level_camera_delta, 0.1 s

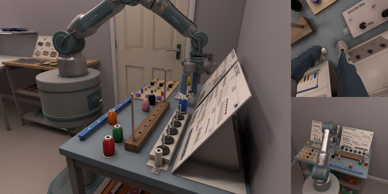R 243 306 858, 0 100 0, 92 0 38, 49. Base. Camera 395, 0 37 93, 100 -1 0

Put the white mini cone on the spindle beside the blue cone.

R508499512500495500500 B500500500
